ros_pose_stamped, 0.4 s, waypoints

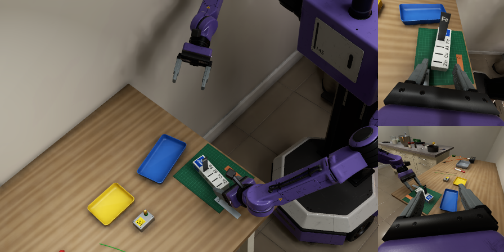R 535 -238 245, 76 59 -27, 64 -73 22, 84. L 618 45 48, 0 -77 -64, -100 0 0, 62. Camera 1125 719 1547, -30 -51 -81, -80 60 -8
right_pose: {position: {x: 0.5354, y: -0.2379, z: 0.2453}, orientation: {x: -0.721, y: -0.341, z: -0.589, w: 0.128}}
right_gripper: {position: 0.0838}
left_pose: {position: {x: 0.6183, y: 0.0451, z: 0.0483}, orientation: {x: 0.641, y: -0.641, z: 0.300, w: 0.297}}
left_gripper: {position: 0.0618}

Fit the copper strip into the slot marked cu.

right_pose: {position: {x: 0.5732, y: -0.1912, z: 0.1741}, orientation: {x: -0.716, y: -0.467, z: -0.485, w: 0.186}}
right_gripper: {position: 0.0768}
left_pose: {position: {x: 0.5833, y: 0.0738, z: 0.0590}, orientation: {x: 0.654, y: -0.622, z: 0.313, w: 0.295}}
left_gripper: {position: 0.0438}
